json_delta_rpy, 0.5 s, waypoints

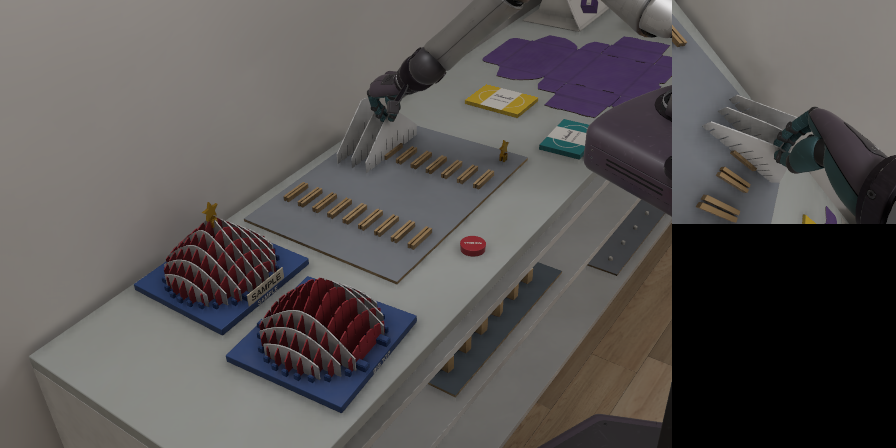R 770 130 115, 29 -28 -91, 89 43 15, 1, tips 15 38 125, 24 54 126, 7 53 126, -9 40 66, -22 39 59. Base. Camera -657 1034 997, 73 -38 -57, -51 -86 -7

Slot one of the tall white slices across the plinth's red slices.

{"arm": {"position": {"x": 0.7, "y": -0.5, "z": 17.1}, "grip": 0.00, "thumb": {"thumb_x": 0.0, "thumb_y": 4.6, "thumb_z": -1.6}, "index": {"index_x": -0.8, "index_y": -3.1, "index_z": -0.8}, "middle": {"middle_x": -0.9, "middle_y": -3.1, "middle_z": -1.7}, "ring": {"ring_x": 0.0, "ring_y": 0.0, "ring_z": -3.0}, "little": {"little_x": 1.2, "little_y": 0.0, "little_z": -3.5}}, "base": {"forward": -0.1, "left": 0.0, "turn_left": 0.0}}
